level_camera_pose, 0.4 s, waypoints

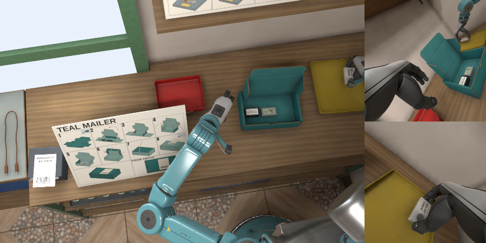R 644 1354 625, 0 100 0, 6 0 100, 65, tips 15 9 125, 21 88 125, 4 89 125. L 135 1207 433, 15 94 31, -41 34 -85, 47, tips 15 -16 124, 21 -78 125, 4 -78 125. Base. Camera 2196, 0 95 31, 100 0 0
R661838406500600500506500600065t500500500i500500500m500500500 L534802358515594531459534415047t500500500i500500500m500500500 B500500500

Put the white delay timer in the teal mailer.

R661831406500600500506500600050t501522497i500484499m500493499 Lt500499500
